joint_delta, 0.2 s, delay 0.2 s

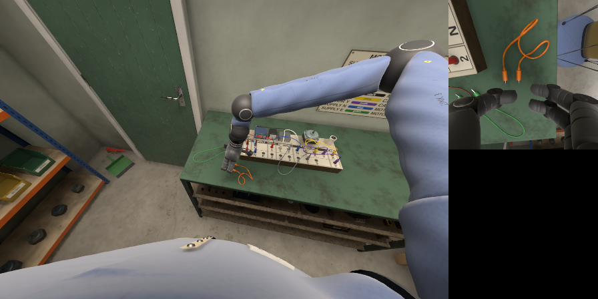R joints 94 18 -110 121 -65 -8 22, 558 65 81, 1 11 -99, -98 19 1, 20, tips 0 -22 159, 15 21 160, -15 21 160. Torso joints 785. Base. Camera 132 13 753, 60 12 -79, 19 -98 0

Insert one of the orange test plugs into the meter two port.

R490494502491503495477499t500500500i500501500m500500500 T498 B500500500
